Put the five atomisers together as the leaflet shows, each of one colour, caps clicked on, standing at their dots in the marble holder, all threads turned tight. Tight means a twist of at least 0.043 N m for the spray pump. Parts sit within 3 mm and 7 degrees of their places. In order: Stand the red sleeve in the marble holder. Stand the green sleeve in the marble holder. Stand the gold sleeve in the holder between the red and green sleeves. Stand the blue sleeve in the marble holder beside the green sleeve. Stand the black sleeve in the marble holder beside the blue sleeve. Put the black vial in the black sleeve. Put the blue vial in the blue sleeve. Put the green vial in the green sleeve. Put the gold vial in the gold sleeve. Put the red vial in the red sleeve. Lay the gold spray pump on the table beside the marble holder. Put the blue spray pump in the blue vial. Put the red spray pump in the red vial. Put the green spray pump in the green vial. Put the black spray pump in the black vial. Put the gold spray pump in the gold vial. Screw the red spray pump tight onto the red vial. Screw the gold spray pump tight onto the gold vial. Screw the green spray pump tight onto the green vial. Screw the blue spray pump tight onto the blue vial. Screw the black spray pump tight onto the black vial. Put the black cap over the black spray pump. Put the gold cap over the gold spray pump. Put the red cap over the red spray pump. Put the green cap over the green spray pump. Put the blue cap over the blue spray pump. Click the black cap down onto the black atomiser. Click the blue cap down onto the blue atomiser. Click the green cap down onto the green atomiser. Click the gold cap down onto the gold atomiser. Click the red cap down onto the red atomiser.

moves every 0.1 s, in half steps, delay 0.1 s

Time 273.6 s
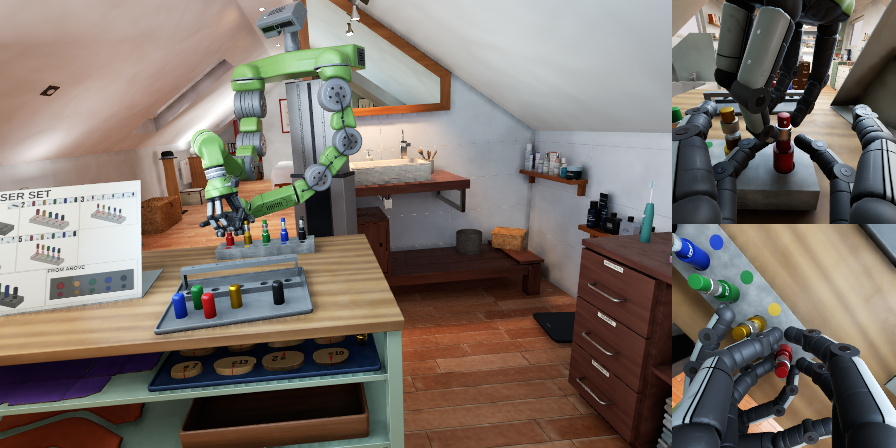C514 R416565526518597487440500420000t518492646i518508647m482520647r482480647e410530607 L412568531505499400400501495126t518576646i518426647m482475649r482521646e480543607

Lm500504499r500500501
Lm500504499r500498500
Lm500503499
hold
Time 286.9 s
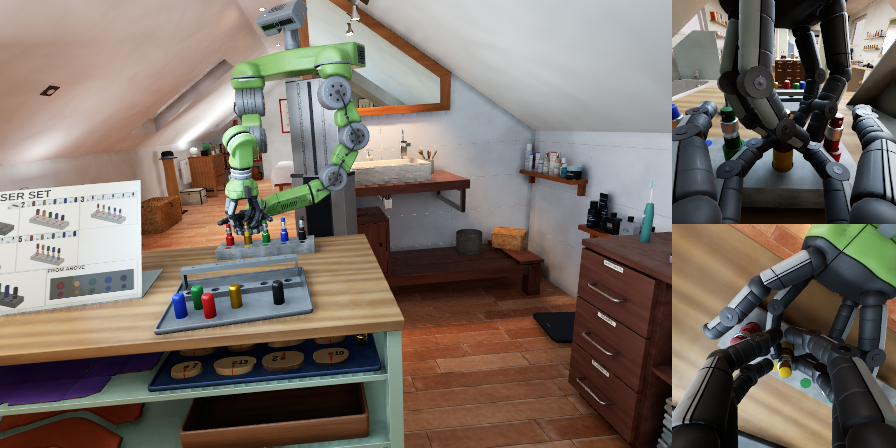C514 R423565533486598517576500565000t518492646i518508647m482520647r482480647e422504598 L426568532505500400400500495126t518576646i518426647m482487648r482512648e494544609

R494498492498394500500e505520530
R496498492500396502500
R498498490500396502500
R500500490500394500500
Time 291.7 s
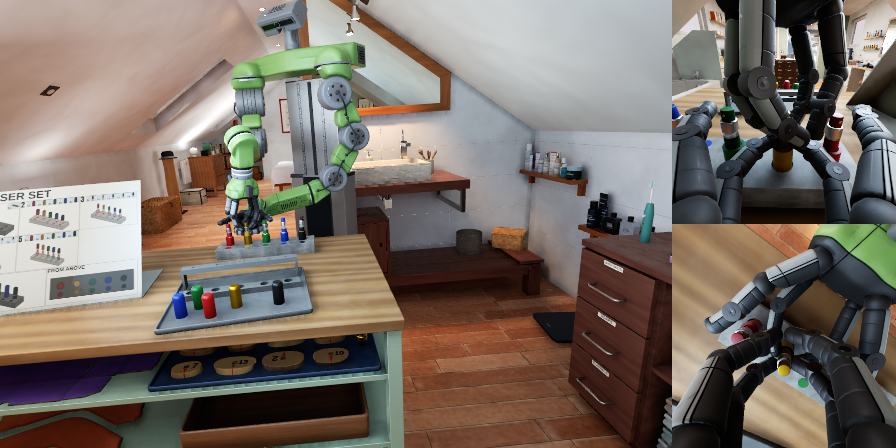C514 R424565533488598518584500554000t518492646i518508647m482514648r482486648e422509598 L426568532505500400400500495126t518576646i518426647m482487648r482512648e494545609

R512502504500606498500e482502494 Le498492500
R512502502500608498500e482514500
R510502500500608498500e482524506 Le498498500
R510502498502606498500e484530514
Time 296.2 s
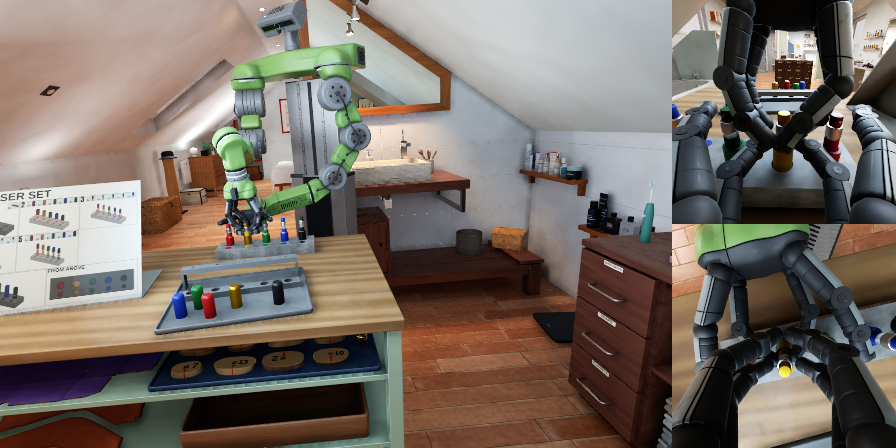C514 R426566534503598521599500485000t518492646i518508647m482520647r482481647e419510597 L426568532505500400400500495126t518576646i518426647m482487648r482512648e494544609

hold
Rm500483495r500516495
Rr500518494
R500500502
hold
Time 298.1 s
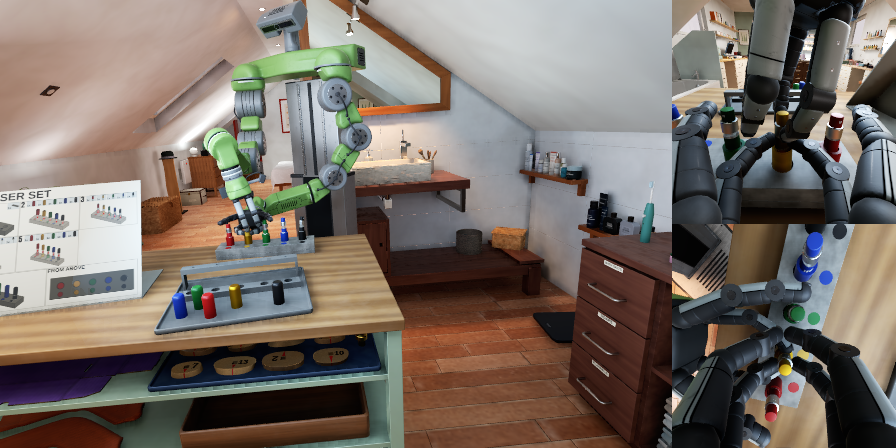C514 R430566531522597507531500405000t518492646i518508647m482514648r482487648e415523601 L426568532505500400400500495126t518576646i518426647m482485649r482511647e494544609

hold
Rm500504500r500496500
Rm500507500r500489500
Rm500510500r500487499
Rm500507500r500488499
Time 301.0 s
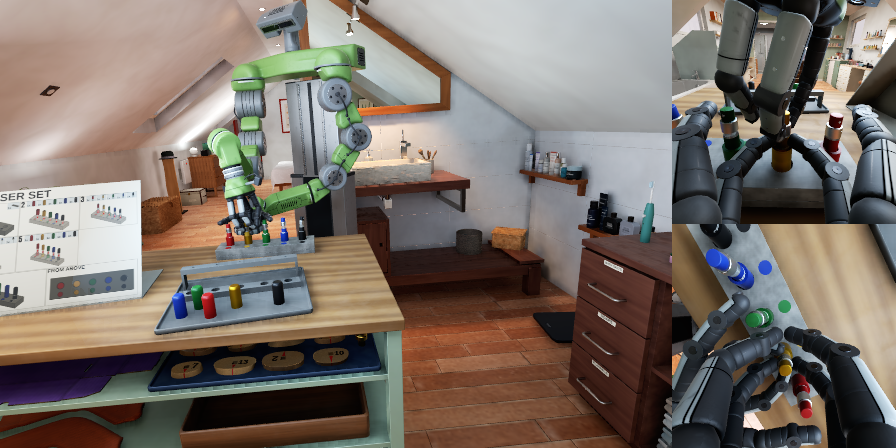C514 R430565528520598490457500410000t518492646i518508647m482514649r482487648e416531606 L426568532505500400400500495126t518576646i518426647m482486649r482511647e494544609

R500500502500508500500
hold
hold
hold
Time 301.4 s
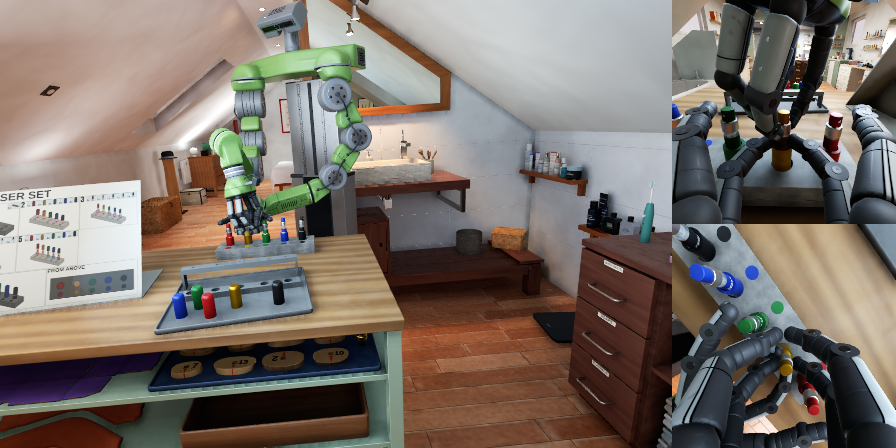C514 R429566527519598488447500415000t518492646i518508647m482515649r482487648e416532607 L426568532505500400400500495126t518576646i518426647m482486649r482510647e494543609

Rm500504500r500494500
Rm500508500r500490500
Rm500510500r500487500
Rm500507500r500492500
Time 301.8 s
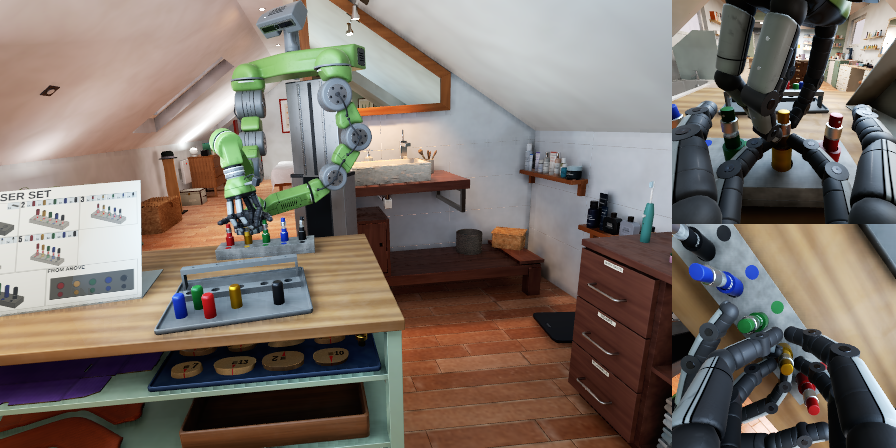C514 R429566527519598488447500415000t518492646i518508647m482521649r482480648e416532607 L426568532505500400400500495126t518576646i518426647m482487648r482511647e494543609

Rm500500499r500499499
Rm500497498r500503499
Rm500496498r500504499
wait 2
Lm500489500r500513500
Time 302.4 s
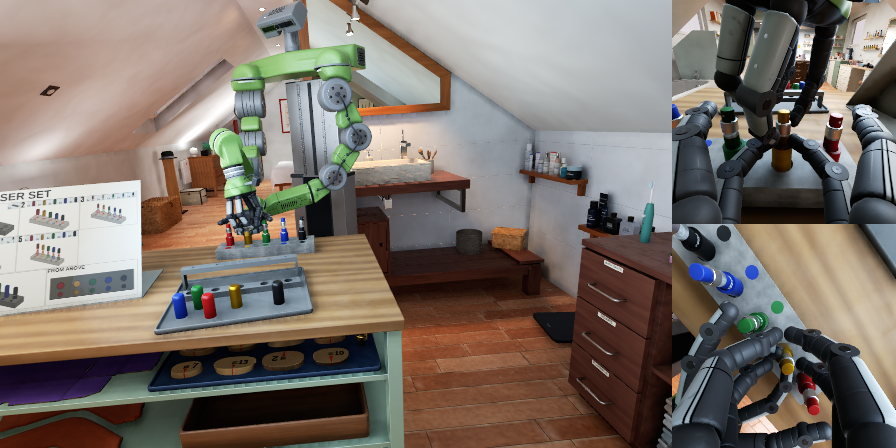C514 R429566527519598488447500415000t518492646i518508647m482520647r482480647e416532607 L426568532505500400400500495126t518576646i518426647m482487648r482511647e494544609

Lm500488499r500511499
Lr500510498
Lm500492500r500507500
Lm500499500r500502501
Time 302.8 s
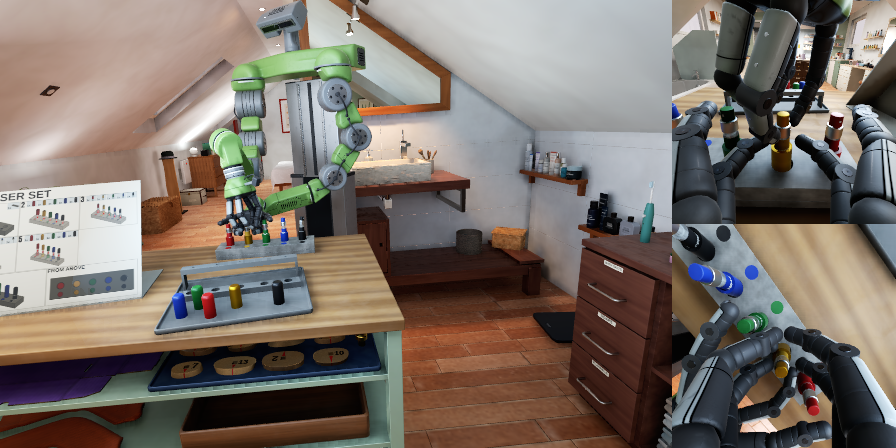C514 R429566527519598488447500415000t518492646i518508647m482520647r482480647e416532607 L426568532505500400400500495126t518576646i518426647m482476648r482521646e494544609

Lm500503500r500500501
Lm500504499
hold
hold
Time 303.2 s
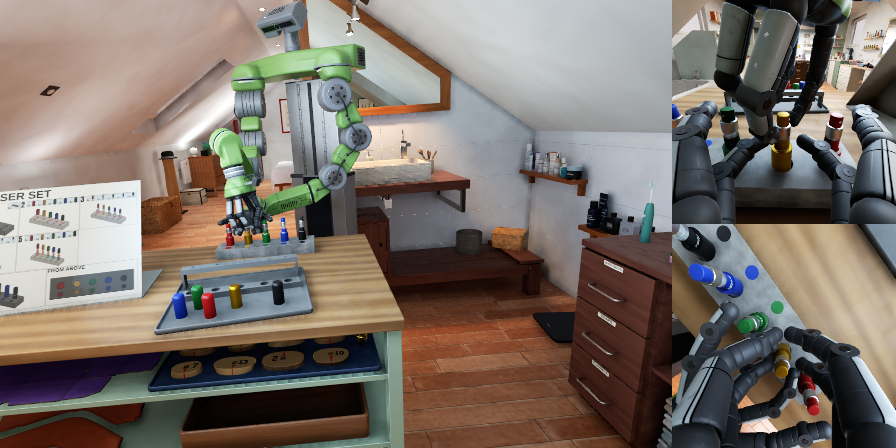C514 R429566527519598488447500415000t518492646i518508647m482520647r482480647e416532607 L426568532505500400400500495126t518576646i518426647m482478647r482522647e494544609

R502494504500476498500 L500498508
R502490508500448498500 L500498516
R502488512500422500500 L499500522
R502486514500402500500e497450478 L499500526498500500500e498502500
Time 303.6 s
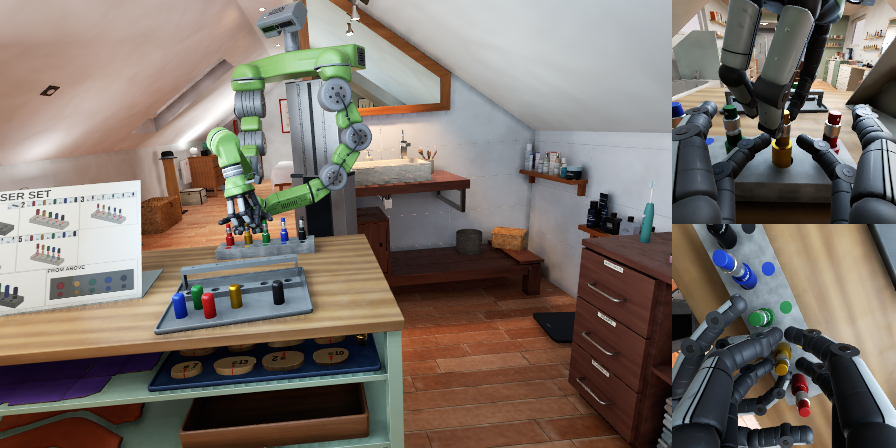C514 R430564529522597495480500402000t518492646i518508647m482520647r482480647e415529604 L426568534505500400400500495126t518576646i518426647m482479647r482522647e495544609

R500482514500394500500 L503498528
R496480512500392500500 L509498526
R494484512500392500500 L518500518
R494482512498392500500 L524498509500500500500
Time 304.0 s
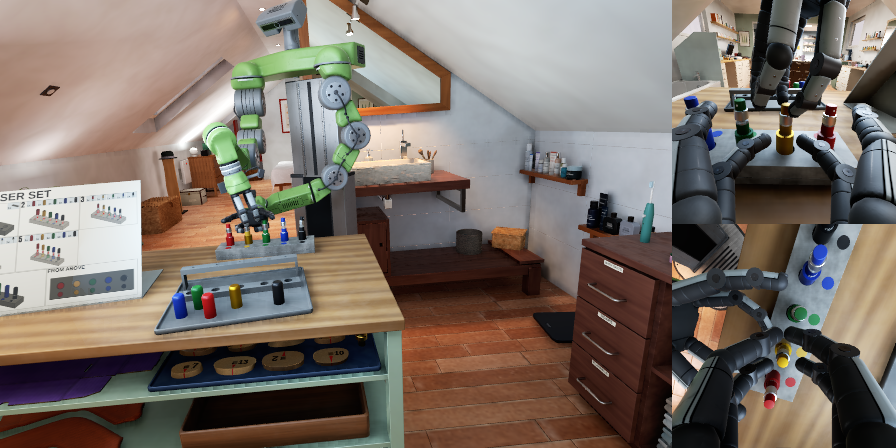C514 R429561531520597511547500412000t518492646i518508647m482520647r482480647e415519600 L427568539505500400400500495126t518576646i518426647m482479647r482522647e496544610

R494482512498392500500 L526498505
R494484510500392500500 L526498505
R496488508500392502500 L528498503
R500490504500392502500 L528500503
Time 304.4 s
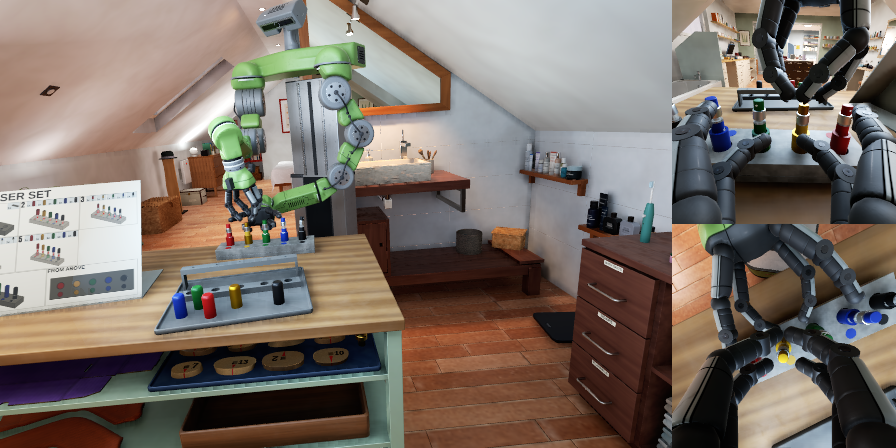C514 R428558534507597521597499474000t518492646i518508647m482520647r482480647e418506597 L432568540505500400400500495126t518576646i518426647m482479647r482522647e501543610

R502494502500392500500 L528500501
R504496500500394500500e522488507 L526498499e512500502
R504498500500394500500e522508511 L520498491
R504498498500392500500 L514498484
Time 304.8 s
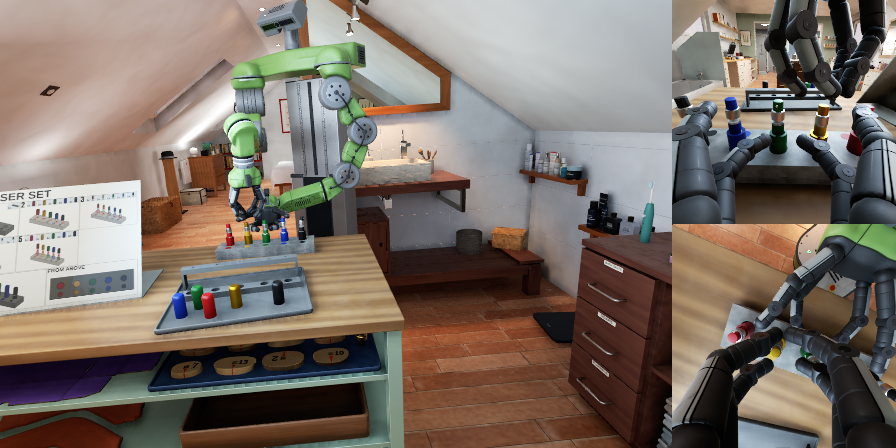C514 R428557533489598519586500552000t518492646i518508647m482520647r482480647e423500597 L438568539505500400400500495126t518576646i518426647m482479647r482522647e507543611

R508500496500392500500e517516526 L507498478
R510498494498394500500 L501498476
R512498492498394500500 L499500480
R514498492500392500500 L500498486
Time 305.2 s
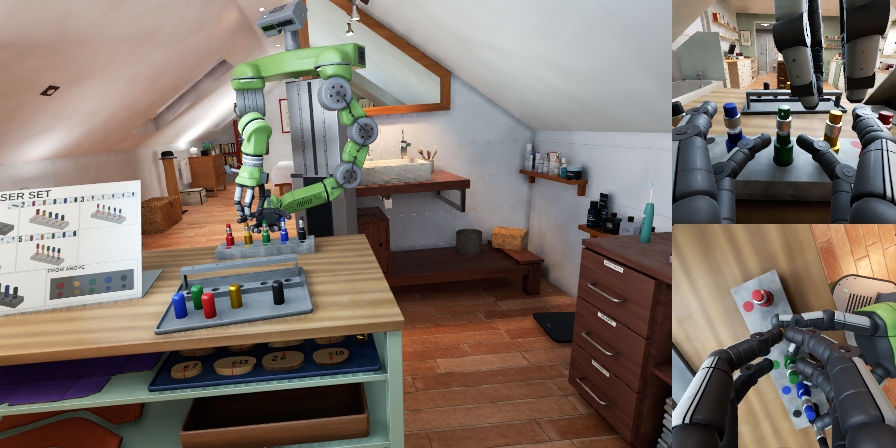C514 R429557531479598505522500598000t518492646i518508647m482520647r482480647e426503602 L440568534505500400400500495126t518576646i518426647m482479647r482522647e508543612

R516500492500392500500
R518500492498394500500
R522500493498394500500
R524498495500392500500
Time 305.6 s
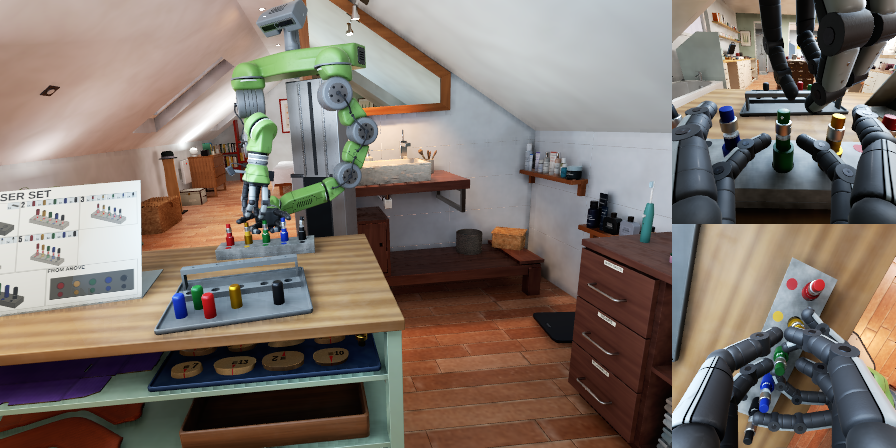C514 R434557528483597485436500577000t518492646i518508647m482520647r482480647e426506611 L440568532505500400400500495126t518576646i518426647m482479647r482522647e508543612

R524502497500394500500 L500500502
R522506499498394500500
R520510501500394500500
R518512502500392500500
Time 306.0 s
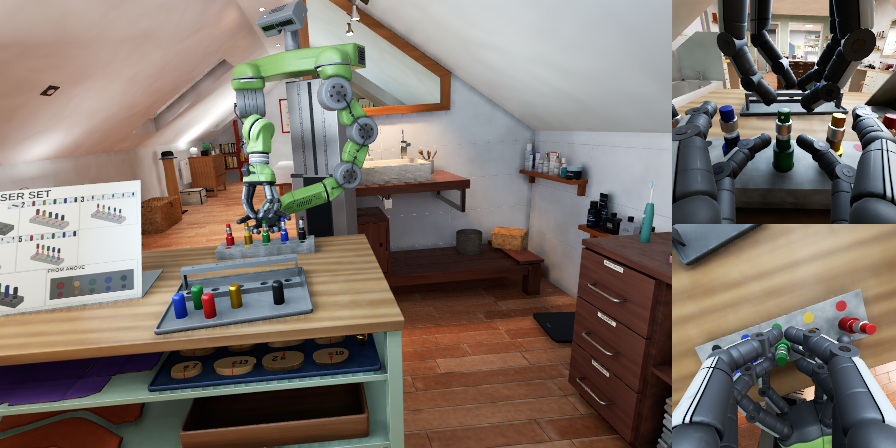C514 R439558527496597478401500517000t518492646i518508647m482520647r482480647e424507615 L440568532505500400400500495126t518576646i518426647m482479647r482522647e508543612

R514514504500392500500
R510514508500396500500
R508510508498414498500
R506508506500436498500e494502490
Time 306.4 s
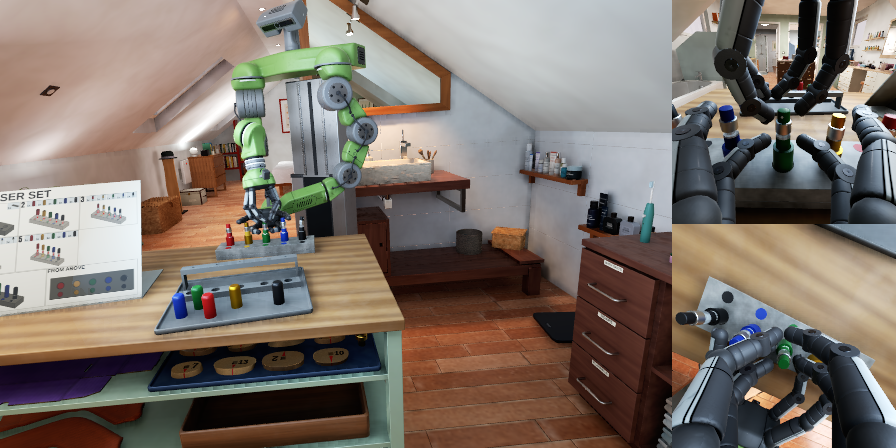C514 R443561528514597482422500437000t518492646i518508647m482520647r482480647e421506615 L440568532505500400400500495126t518576646i518426647m482479647r482522647e508543612

R502504504500464500500e498506490 Le500498500
R500500504
hold
R500500504500500500500
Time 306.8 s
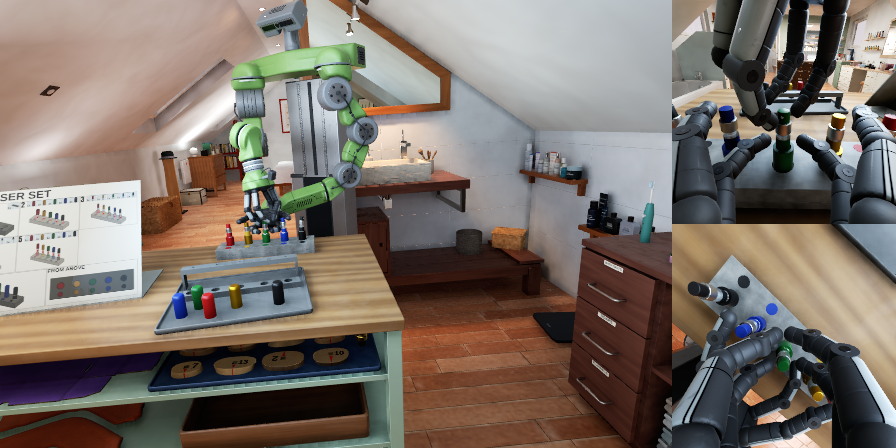C514 R443562528517597485433500425000t518492646i518508647m482520647r482480647e421507614 L440568532505500400400500495126t518576646i518426647m482479647r482522647e508543612

hold
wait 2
Lm500515498r500485498
hold
Lm500515498r500485498
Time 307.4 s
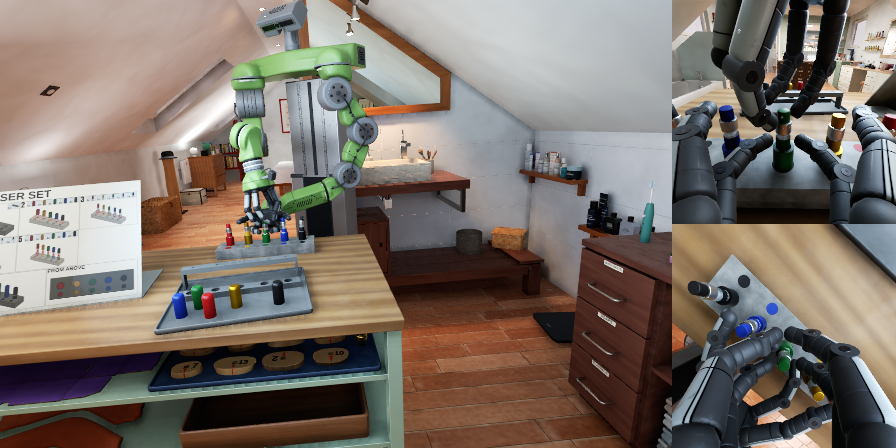C514 R443562528517597485433500425000t518492646i518508647m482520647r482480647e421507614 L440568532505500400400500495126t518576646i518426647m482487646r482514647e508543612

Lm500513497r500486496
Lm500517494r500483494
Lr500483494
hold
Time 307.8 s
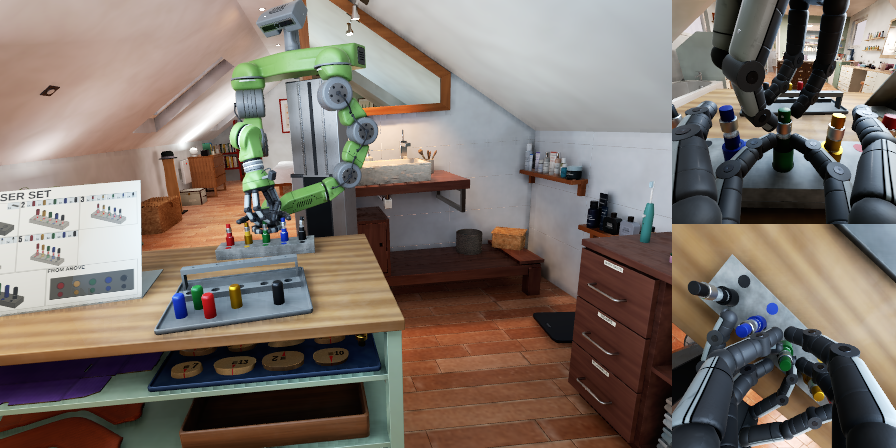C514 R443562528517597485433500425000t518492646i518508647m482520647r482480647e421507614 L440568532505500400400500495126t518576646i518426647m482487648r482513647e508543612

hold
hold
R500508500
R500518498
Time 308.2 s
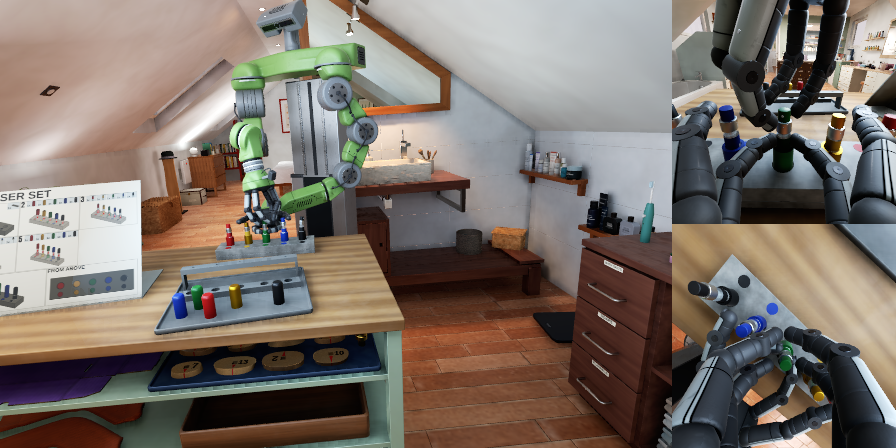C514 R443562528517597485433500425000t518492646i518508647m482520647r482480647e421507614 L440568532505500400400500495126t518576646i518426647m482487648r482513648e508543612

R500514500
hold
hold
hold
Rm500485497r500515497
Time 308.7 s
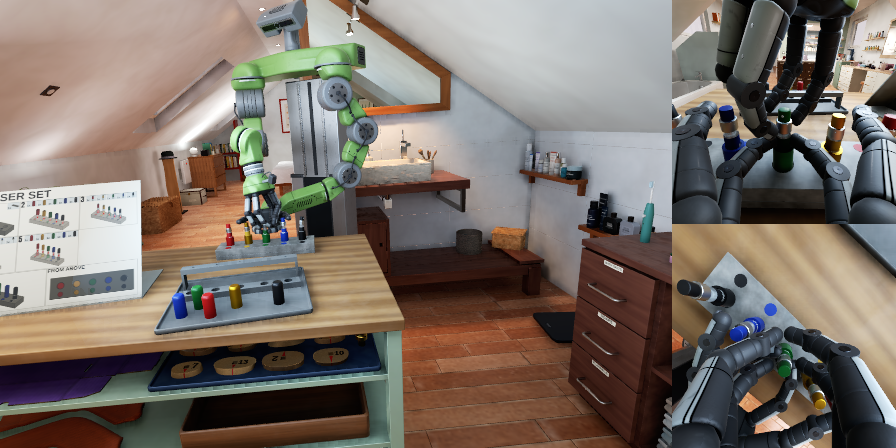C514 R443565528517597485433500425000t518492646i518508647m482520647r482480647e421508613 L440568532505500400400500495126t518576646i518426647m482487648r482513648e508543612

hold
Rr500513498
Rm500484496r500516496
Rm500483495r500517495
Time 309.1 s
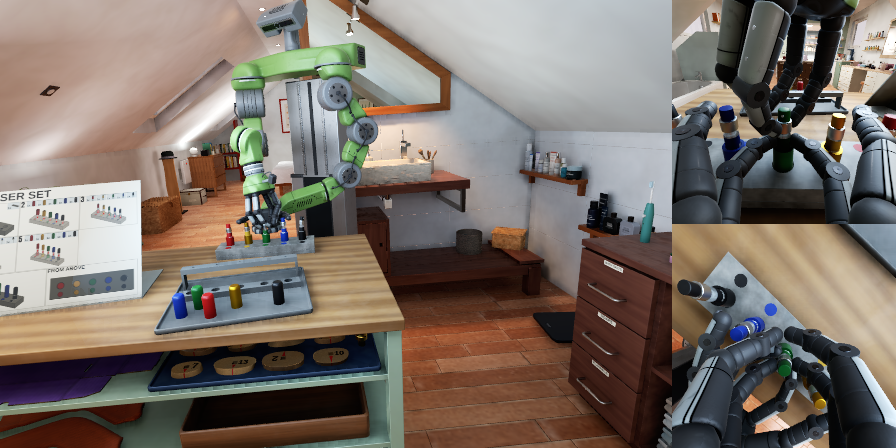C514 R443565528517597485433500425000t518492646i518508647m482514648r482486648e421508613 L440568532505500400400500495126t518576646i518426647m482487648r482513648e508543612

hold
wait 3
R498500500500524500500
R496500498500552500500
R492500496500578500500
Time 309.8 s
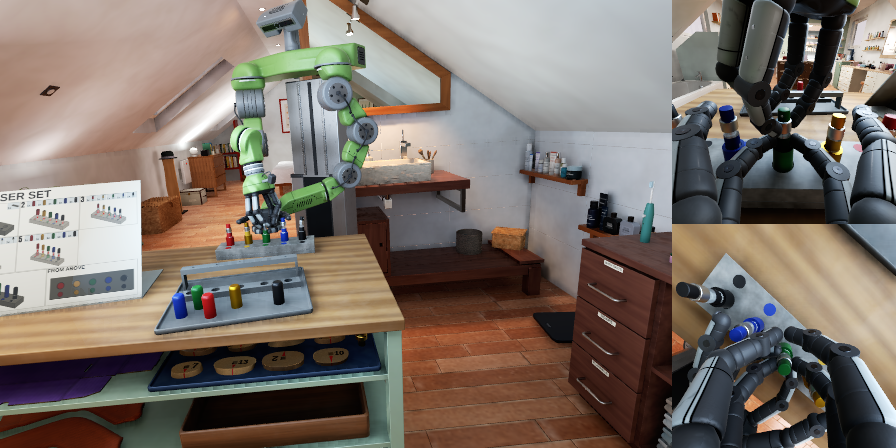C514 R443564528516597484428500430000t518492646i518508647m482514648r482486648e421508614 L440568532505500400400500495126t518576646i518426647m482487648r482512648e507543612

R490500496498596500500
R488500498498602500500
R488500500500604500500
R488502502500606500500
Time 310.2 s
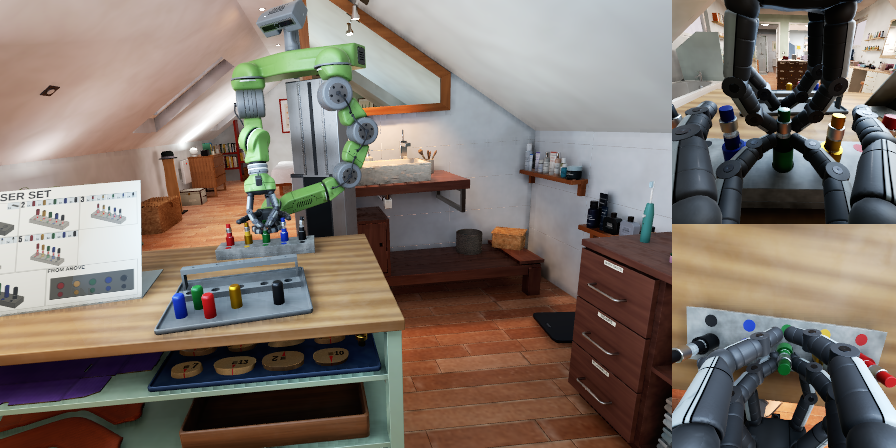C514 R440565527501597478400500499000t518492646i518508647m482513648r482486648e424512615 L440568532505500400400500495126t518576646i518426647m482487648r482513648e507543612

R488500504500608500500
R488500508500606500500
R490500510500606502500
R492500512500606502500
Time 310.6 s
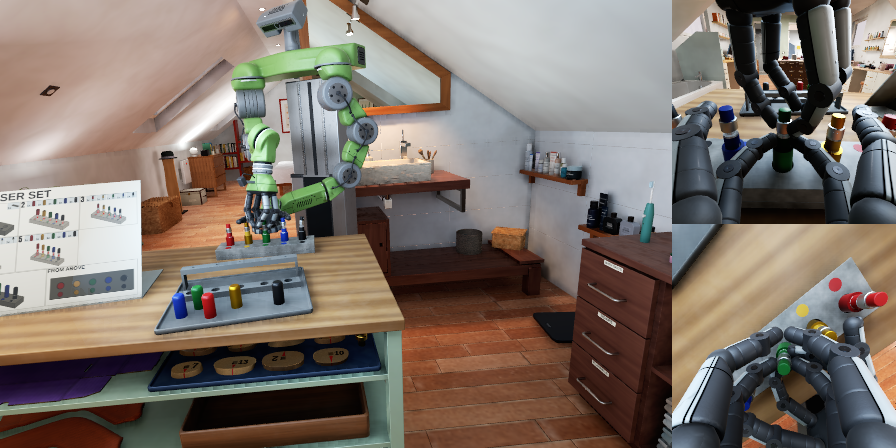C514 R437565528485598484430500571000t518492646i518508647m482513648r482486648e427512611 L440568532505500400400500495126t518576646i518426647m482487648r482513648e507543612

R494500512500606500500
R496500512500606500500
R498500514500606500500
R500500514500604500500e503484468
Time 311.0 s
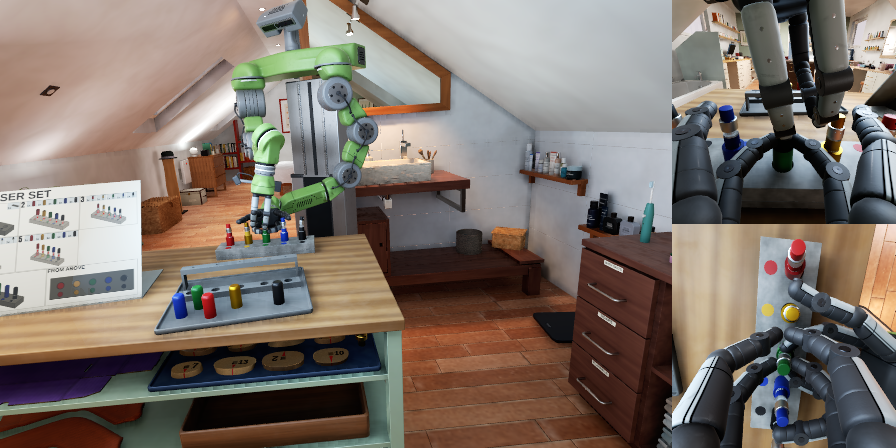C514 R436565530478598499493500600000t518492646i518508647m482513648r482486648e429510605 L440568532505500400400500495126t518576646i518426647m482487648r482513648e507543612

R502500514500604500500
R504500514500606500500
R506500512500606500500
R508500510500606500500
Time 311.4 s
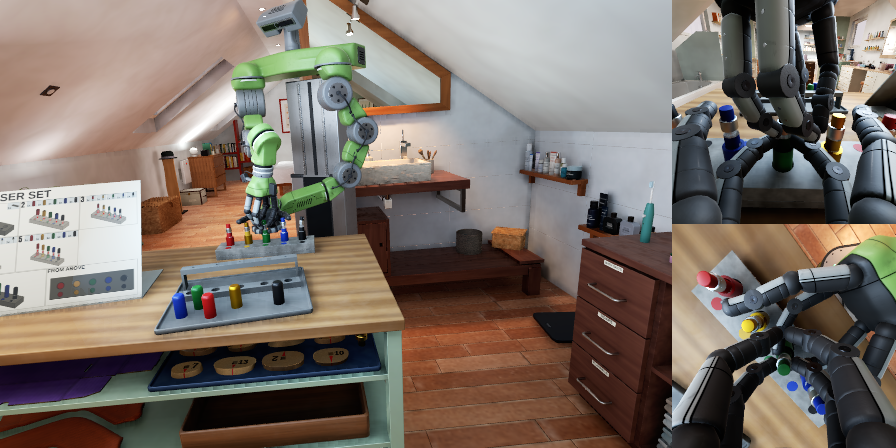C514 R437565533484598515566500575000t518492646i518508647m482514648r482486648e429508599 L440568532505500400400500495126t518576646i518426647m482487648r482513648e507543612

R510502508500604500500e486508486
R510502506500604500500e484504494
R510500504500606500500e482508502
R510500502500606498500e482520506 Le500500500
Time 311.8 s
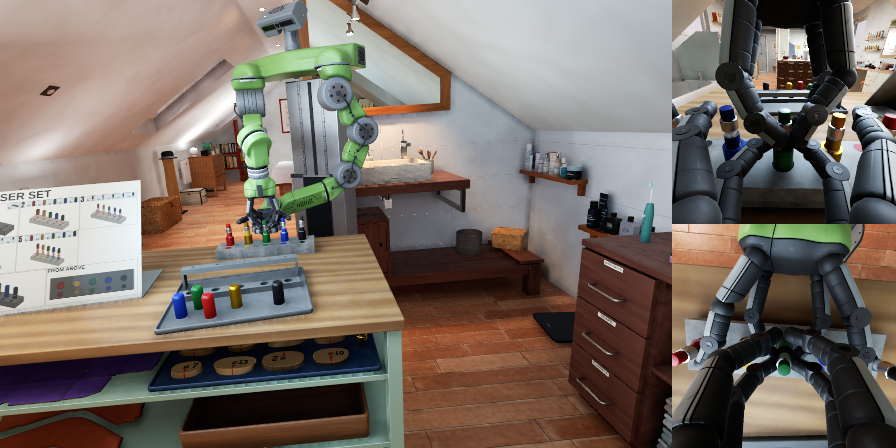C514 R440565534499598522600500505000t518492646i518508647m482514648r482486648e426509596 L440568532505500400400500495126t518576646i518426647m482487648r482513648e508543612

R510500500500606498500
R510500496500606500500
R510502494500606500500
R508500494500604498500
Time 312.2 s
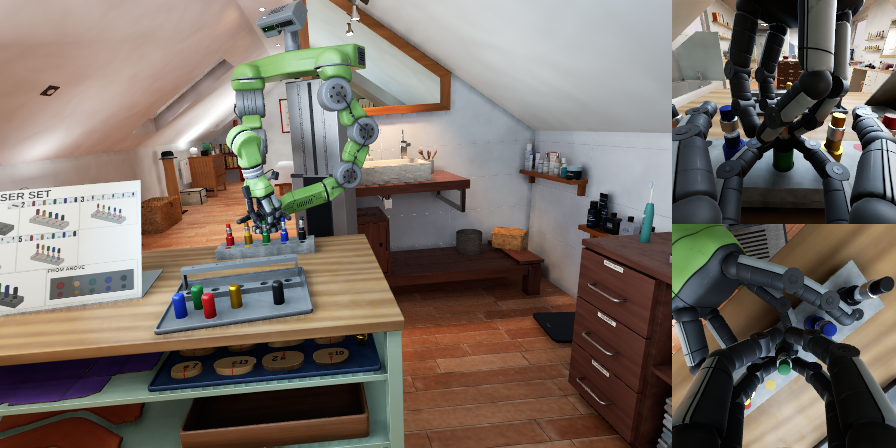C514 R443565533515598516573500432000t518492646i518508647m482514648r482486648e423516599 L440568532505500400400500495126t518576646i518426647m482487648r482513648e508543612

R504500492500604498500
R502500492500606498500
R500500490500602500500
R500500492498586500500
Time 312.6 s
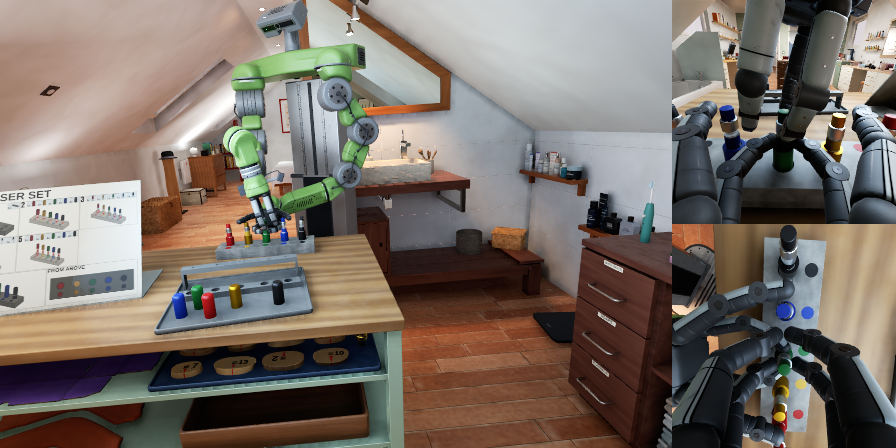C514 R444565531523597501503500400000t518492646i518508647m482514648r482486648e421527603 L440568532505500400400500495126t518576646i518426647m482487648r482513648e508543612

R500500494498564500500
R500500498500536500500
hold
hold
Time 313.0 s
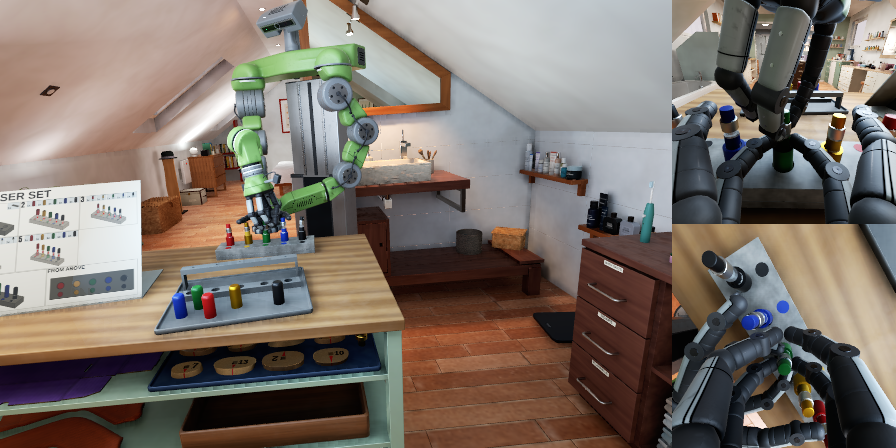C514 R444565529520598490455500411000t518492646i518508647m482514648r482486648e421532606 L440568532505500400400500495126t518576646i518426647m482487648r482512648e508543612

R500500502
Rm500505500r500495500
Rm500511500r500489500
Rm500513499r500487499
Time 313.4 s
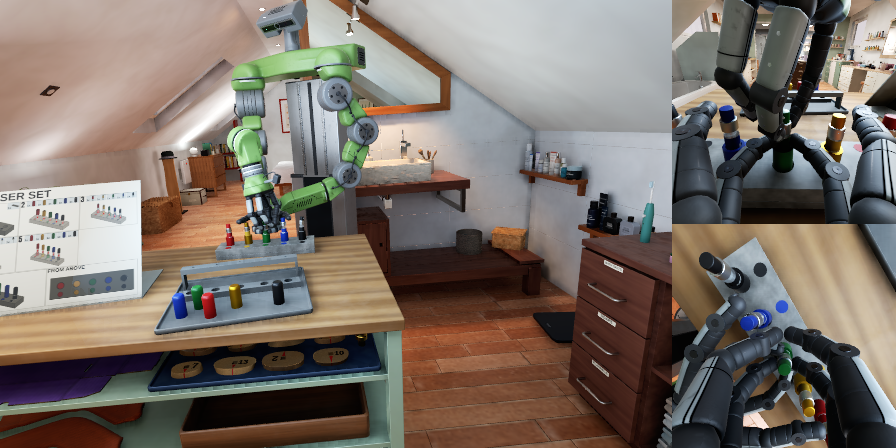C514 R444565529520598490455500411000t518492646i518508647m482515648r482485648e421532606 L440568532505500400400500495126t518576646i518426647m482487648r482513648e508543612

hold
Rm500501499r500499499
Rm500496499r500504499
Rm500494499r500506499
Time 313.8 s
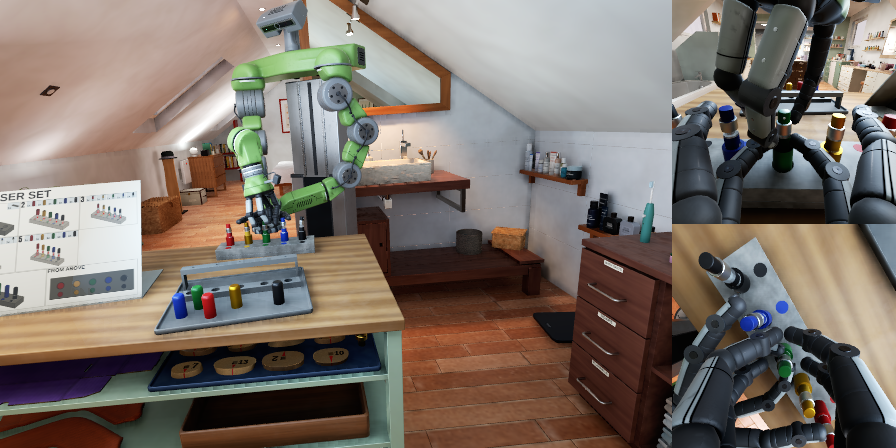C514 R444565529520597490455500411000t518492646i518508647m482525647r482475647e421532606 L440568532505500400400500495126t518576646i518426647m482487648r482513648e508543612

Rm500496500
hold
Rm500499500r500501500
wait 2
R500498506498476500500
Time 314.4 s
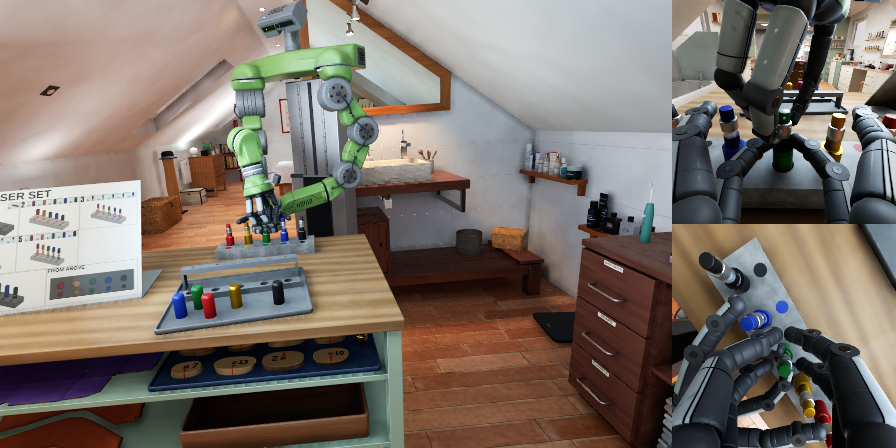C514 R444565529520597490455500411000t518492646i518508647m482520647r482480646e421532606 L440568532505500400400500495126t518576646i518426647m482487648r482513648e508543612

R500498508498448498500
R500500510500424500500
R500498512500404500500
R498498514500396500500
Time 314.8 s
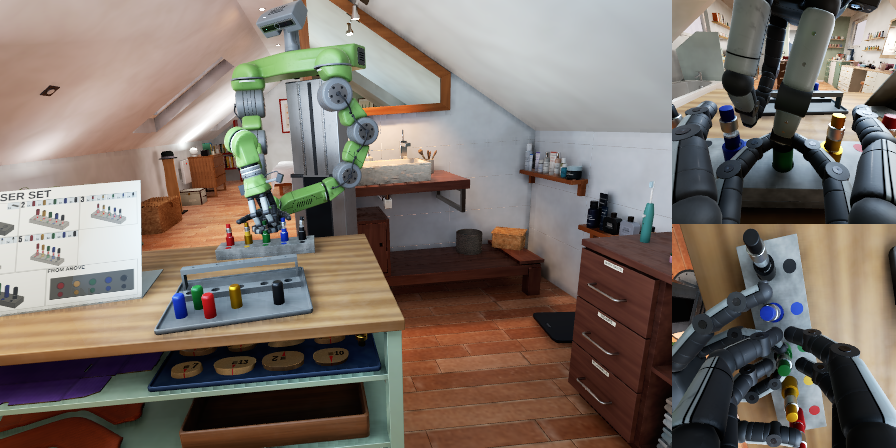C514 R444565531523597501508500400000t518492646i518508647m482520647r482480646e421527603 L440568532505500400400500495126t518576646i518426647m482487648r482513648e508543612

R496498514500394500500
R494498514500394502500
R492498512498394502500
R492498510500394500500
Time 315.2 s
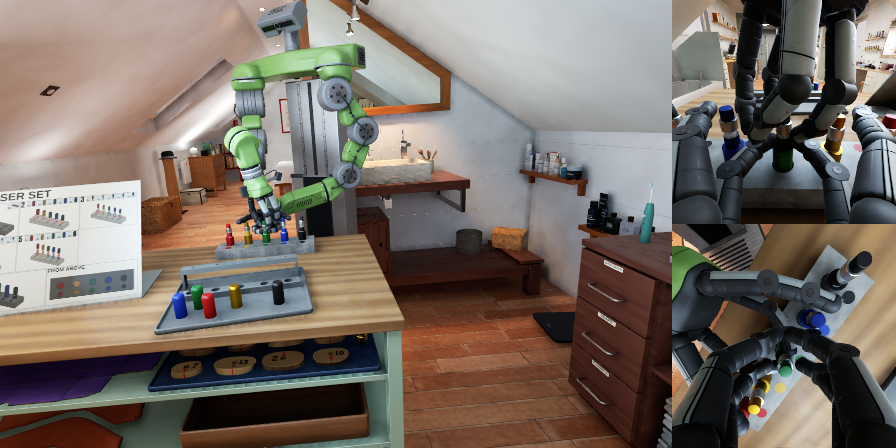C514 R442565533515598517576500436000t518492646i518508647m482520647r482480646e423518598 L440568532505500400400500495126t518576646i518426647m482487648r482513648e508543612

R490498508500394500500e516446486 Le500502500
R488498504500394500500
R486498502498394500500
R488500502498394500500
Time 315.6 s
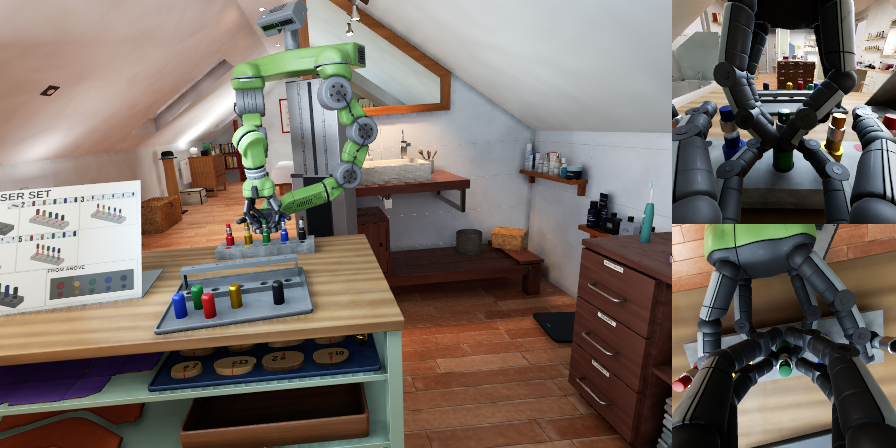C514 R439565534498598522599499510000t518492646i518508647m482520647r482480646e426508596 L440568532505500400400500495126t518576646i518426647m482487648r482513648e508543612

R488498500500396502500
R488498496500394502500
R492498494500394500500
R494498494500394500500
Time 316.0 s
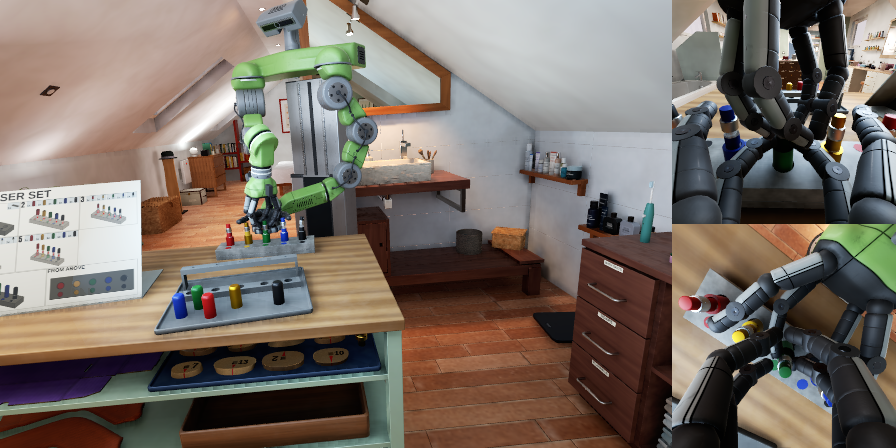C514 R437565533483598514562500578000t518492646i518508647m482520647r482480646e429505599 L440568532505500400400500495126t518576646i518426647m482487648r482513648e508543612

R494498492498394500500
R496498490498396500500
R498498490498396502500
R502498490500394502500
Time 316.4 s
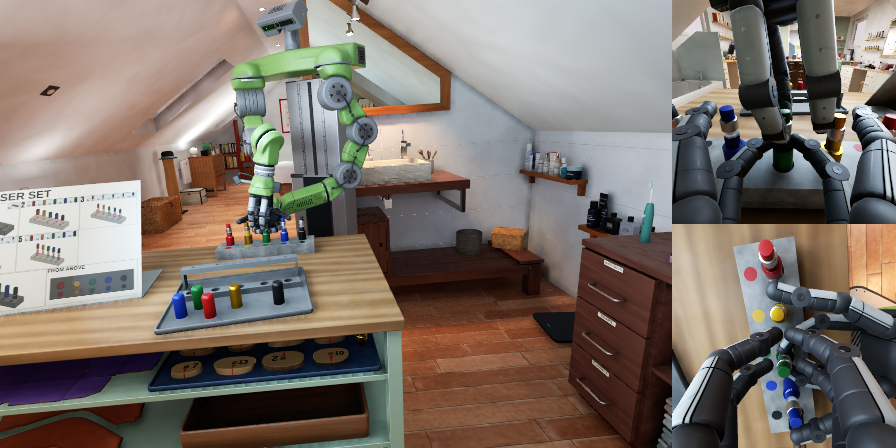C514 R436565530478598499497500600000t518492646i518508647m482520647r482480646e429506604 L440568532505500400400500495126t518576646i518426647m482487648r482513648e508543612

R504498492500394500500
R506500494500396500500
R508500494498396500500
R510498494498394500500
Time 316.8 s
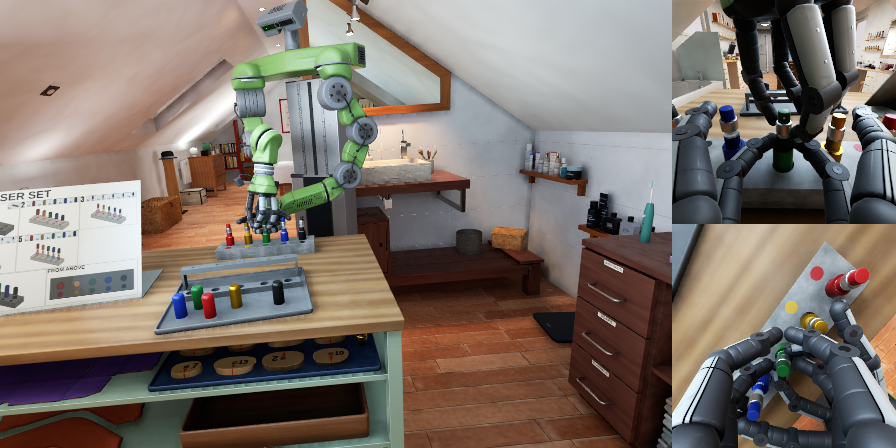C514 R437565528485597484427500568000t518492646i518508647m482520647r482480646e427508612 L440568532505500400400500495126t518576646i518426647m482487648r482513648e508543612

R510498498500394500500
R510498500500396500500
R512498502500396500500
R510500506500394500500e486502498
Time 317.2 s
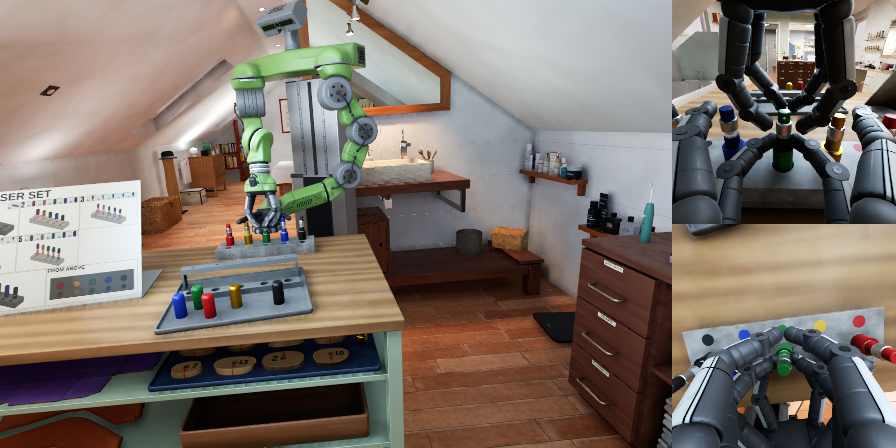C514 R440565526501597477400500495000t518492646i518508647m482520647r482480646e424509616 L440568532505500400400500495126t518576646i518426647m482487648r482513648e508543612

R510498506498396500500e488504492 Le500498500
R508498506498414500500e492494488 Le498498500
R506498506500436500500e494492488
R502500506500466500500
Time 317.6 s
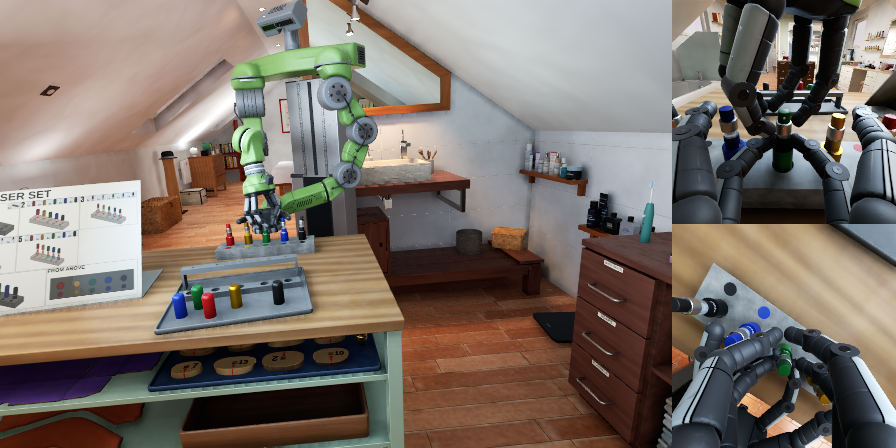C514 R443565528516597484430500429000t518492646i518508647m482520647r482480646e421508614 L440568532505500400400500495126t518576646i518426647m482487648r482513648e508543612

R502498504500488500500
hold
R500498502
Rm500492500r500508500
Rm500485498r500515498
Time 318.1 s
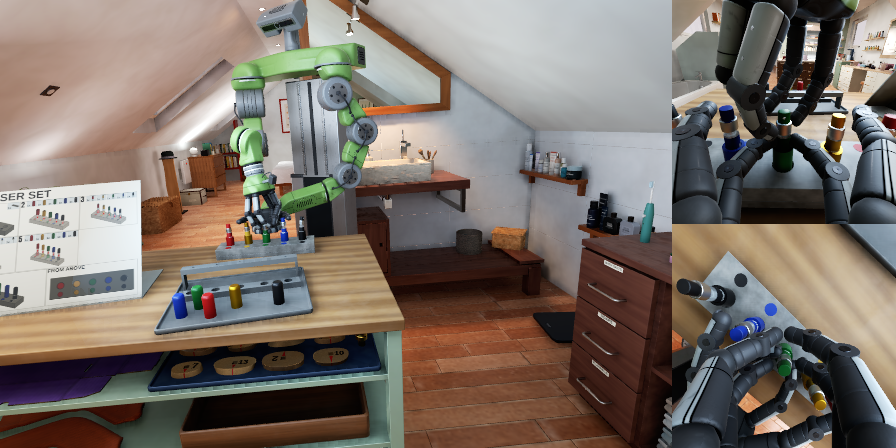C514 R443565528517597485434500425000t518492646i518508647m482519647r482480646e421508614 L440568532505500400400500495126t518576646i518426647m482487648r482513648e508543612

hold
Rm500486496r500516496
Rm500482493r500518494
hold
Rm500482493
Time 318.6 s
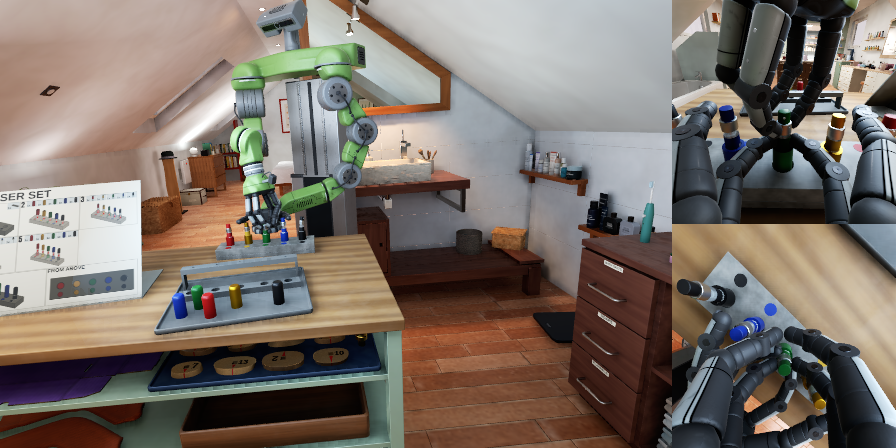C514 R443565528517597485433500425000t518492646i518508647m482513648r482486648e421508614 L440568532505500400400500495126t518576646i518426647m482487648r482513648e508543612

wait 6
R498502504
hold
R500500502
hold
R500500502500504500500
